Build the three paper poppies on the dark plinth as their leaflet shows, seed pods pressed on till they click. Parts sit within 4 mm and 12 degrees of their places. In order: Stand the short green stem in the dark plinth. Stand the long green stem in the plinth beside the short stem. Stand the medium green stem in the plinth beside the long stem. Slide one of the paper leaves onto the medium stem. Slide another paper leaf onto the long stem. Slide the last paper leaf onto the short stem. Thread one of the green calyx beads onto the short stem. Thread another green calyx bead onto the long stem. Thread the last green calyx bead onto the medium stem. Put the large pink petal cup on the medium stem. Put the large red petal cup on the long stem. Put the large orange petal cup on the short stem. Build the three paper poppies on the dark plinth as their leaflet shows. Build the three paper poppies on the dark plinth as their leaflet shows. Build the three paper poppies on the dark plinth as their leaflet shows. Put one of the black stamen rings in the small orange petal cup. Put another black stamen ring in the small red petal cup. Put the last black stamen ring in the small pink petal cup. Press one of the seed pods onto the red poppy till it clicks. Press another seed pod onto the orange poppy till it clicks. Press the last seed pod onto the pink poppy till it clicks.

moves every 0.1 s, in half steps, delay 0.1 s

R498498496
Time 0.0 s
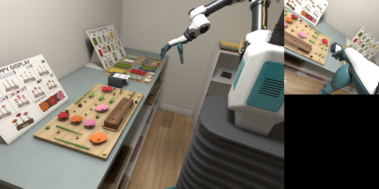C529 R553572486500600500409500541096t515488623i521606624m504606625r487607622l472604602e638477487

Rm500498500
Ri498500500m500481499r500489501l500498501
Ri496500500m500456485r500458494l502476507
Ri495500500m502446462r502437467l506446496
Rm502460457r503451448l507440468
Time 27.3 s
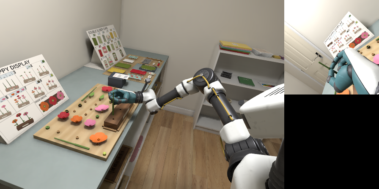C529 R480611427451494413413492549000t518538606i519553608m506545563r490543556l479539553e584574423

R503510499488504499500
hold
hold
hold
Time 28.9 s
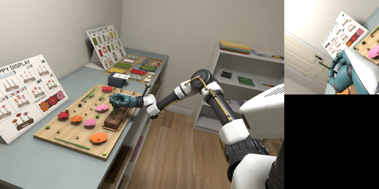C529 R481616428449487415414497552000t518538606i519553608m506545563r490543556l479539553e581576423

R501504498
R501506498
hold
hold
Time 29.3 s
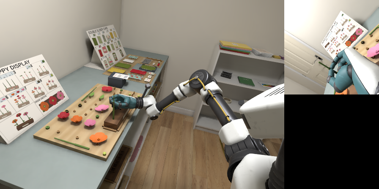C529 R481617428449487415414497552000t518538606i519553608m506545563r490543556l479539553e580576423

hold
R502504497
R502514497
R502518497
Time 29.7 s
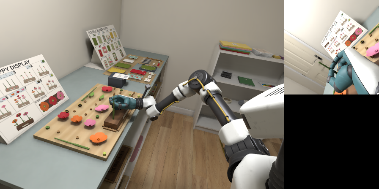C529 R481619428449488415414497552000t518538606i519553608m506545563r490543556l479539553e579576423

R502516497
R502508497
hold
hold
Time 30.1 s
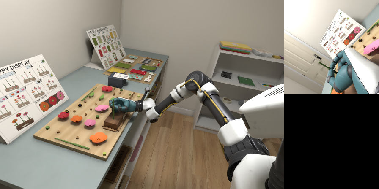C529 R481622428449487415414497552000t518538606i519553608m506545563r490543556l479539553e576577423

Rt501507497i501492495l500499501
Rt500502499i500497499
Rt500499500i500501500l500501500
Rt500497500i500503500l500501499
Rt500495500i500506499
Rt500488501i499514500m500498503r500498504l501500502
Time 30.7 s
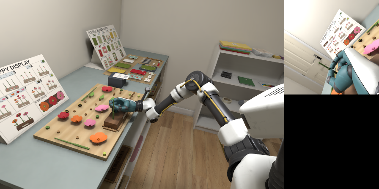C529 R481622428449487415414497552000t517536606i519554608m506545563r490544556l478539553e576577423

Rt500491501i498512500m500500506r500497506l501499503
Rt500495500m500500506r500499504l500500505
Rm500500506r500498504l500500503
Rm500499505r500498503l500501503
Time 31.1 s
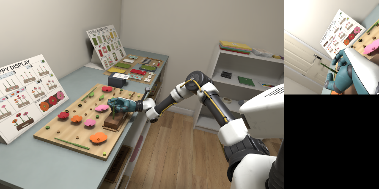C529 R481622428449487415414497552015t517526607i517567608m506545568r490541561l479539556e576577423

Rm500499504r500499503l501500502
Rr500500502
Rr500500502
R505494503r500500502
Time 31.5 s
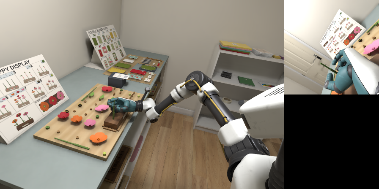C529 R481622428449487415414497552015t517526606i517568608m506543574r490540565l479539559e576577423

R509490511r500501501
R516482520
R519476522
R518474524
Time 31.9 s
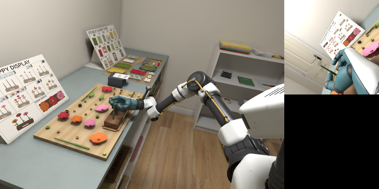C529 R483620431449487415414497552015t517526606i517568608m506543574r490540566l479539560e578578423

R516474520
R511482512
hold
hold
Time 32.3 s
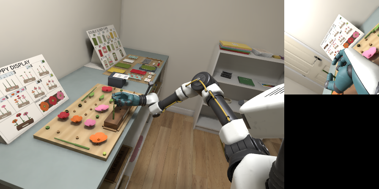C529 R485617435449488415414497552015t517526606i517568608m506543574r490540566l479539560e583579424

hold
R490500501511500495500t500501500i500499500
R477504506524498489500t500505499i501495498m500500499r500500499l500500499
R461508512534498484500t500501500i500498500m500501500r499500500l500501500
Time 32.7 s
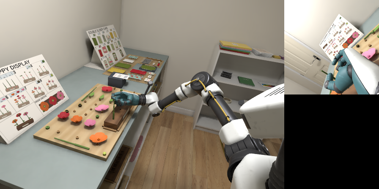C529 R483618436449493414414496551014t517527606i517567608m506543574r490540566l479539560e582579424

R450514514542498480500t500505498i501495498m500500499r500500499l500501499
R444514516548498479500t500499500i500500501m500500501r500500501l500500501
R446514517547498481500t501504499i501496499m500500499r500500499l500500499
R456512512537500484500t500499501i500499501m500500501r500500501l500499500
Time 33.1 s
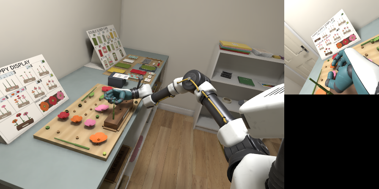C529 R473622439452526416413493548009t517530605i518564607m506543573r490540566l479539559e572576421

R468508508528500487500t500504499i500495498m500500498r500500498l500500498
R483500503516500494500t500499501i500501501m500500501r500500501l500500501
Rt500499501i500502501
hold
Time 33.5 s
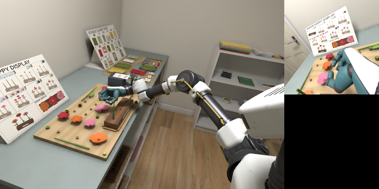C529 R467625442455543422412491546006t518532605i518562607m506543573r490540565l478539559e564576419

hold
Rl501500500 B502498501
B508493504
R501498498 B517486508
B526480513
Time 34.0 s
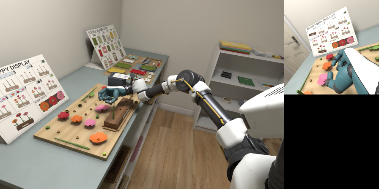C529 R466624442455543422412491546008t518530606i518563608m506543574r490540566l479539560e563576420

B534474517
B539470519
B542467521
B544466522
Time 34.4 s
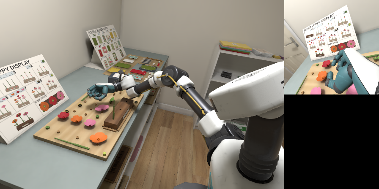C529 R448626450459543419410491542008t518530606i518563608m506543574r490540566l479539560e546576432

B543467521
B539470520
B535473518
B528478514
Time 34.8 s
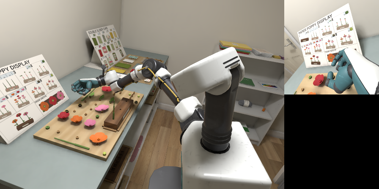C529 R425626459464543417407491536008t518530606i518563608m506543574r490540566l479539560e525575447

B519485509
B510492505
hold
hold
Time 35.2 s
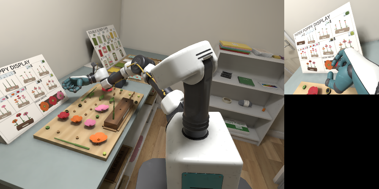C529 R414626463467543416406491533008t518530606i518563608m506543574r490540566l479539560e515575454

hold
hold
hold
hold
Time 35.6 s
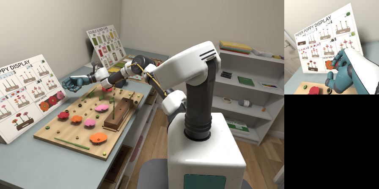C529 R414625462467543416406491533008t518530606i518563608m506543574r490540566l479539560e514575454

hold
R506496500503500500500
R514502521515500495500
R524510545529500491500
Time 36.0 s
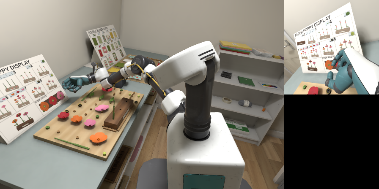C529 R414625463467543416406491533008t518530606i518563608m506543574r490540566l479539560e514575454

R536516570546500485500
R546522587558500480500
R549522595563500478500
R549522595564500477500
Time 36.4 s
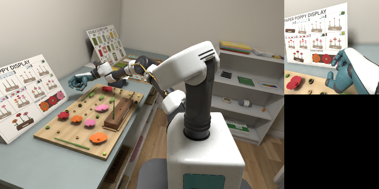C529 R421631477472569433405491530008t518530606i518563608m506543574r490540566l479539560e519577457

R547524594565500475500
R546524587564500474500
R539524576560498476500
R530522559553496477500
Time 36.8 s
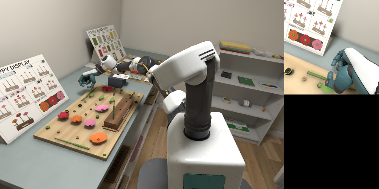C529 R430638499487595471404495527008t518530606i518563608m506543574r490540566l479539560e522577458

R520522534537498482500
R511520512522498488500
R504510501511498494500
hold
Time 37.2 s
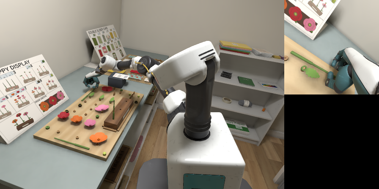C529 R435643509499600498403500525008t518530606i518563608m506543574r490540566l479539560e521577458

R504496496
hold
R504498496
R503508497
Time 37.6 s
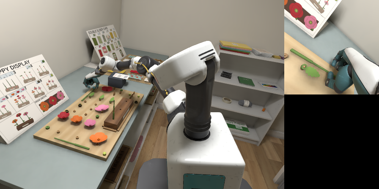C529 R435644509500600500403500524008t518530606i518563608m506543574r490540566l479539560e521577458

R501520499500498500500
R501526499
R501526499
R501520496
